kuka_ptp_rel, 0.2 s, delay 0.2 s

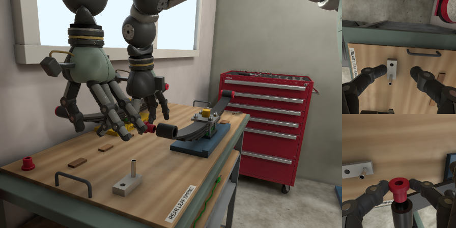R joints 104 -17 -125 65 -68 27 -98, 541 78 144, -1 -14 -99, -1 -99 14, 26, tips 0 -22 144, 23 78 145, 0 21 146, -23 77 145. L joints 109 42 -117 97 -74 11 -36, 550 271 191, 0 0 -100, 100 1 0, 33, tips 0 26 145, 23 -97 134, 0 -25 146, -23 -101 131. Torso joints 804. Base. Camera 225 620 343, 40 -88 -26, -91 -42 5

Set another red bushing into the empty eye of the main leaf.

R: PTP_REL {A1 0.04, A2 -0.09, A3 -0.02, A4 0.00, A5 0.00, A6 0.04, A7 0.08}
R: GRIP(10.9)
L: PTP_REL {A1 0.03, A2 0.13, A3 0.00, A4 0.10, A5 0.01, A6 -0.03, A7 -0.03}
L: GRIP(33.4)
